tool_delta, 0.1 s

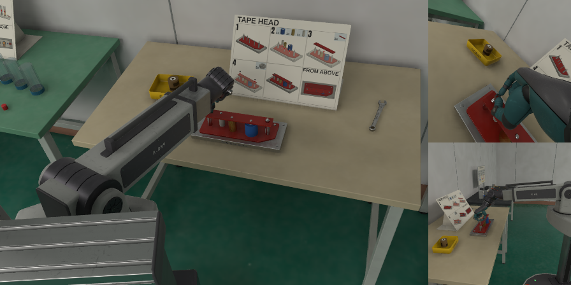R -109 958 1110, -14 99 -1, -8 -1 100, 0, tips 18 37 104, 19 58 104, 7 33 72, -8 29 66, -18 30 58. Base. Camera 1058, -7 71 70, 100 10 0

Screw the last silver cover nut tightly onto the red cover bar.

R498500505499507500500t500502498i501495497m500500500r500500499l502500501
